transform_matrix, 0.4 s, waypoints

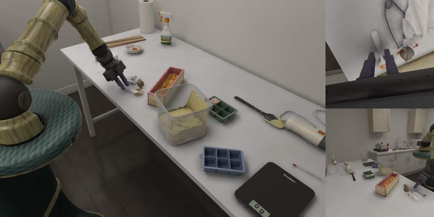R 212 552 30, 46 -1 -89, 40 89 20, 22. Camera 521 -448 709, -9 77 -63, 99 11 0
matrix: -0.790 0.402 0.462 0.212 0.449 0.893 -0.010 0.552 -0.417 0.200 -0.887 0.030; gripper: 0.022

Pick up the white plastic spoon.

matrix: -0.790 0.402 0.463 0.220 0.449 0.894 -0.010 0.551 -0.417 0.200 -0.886 0.014
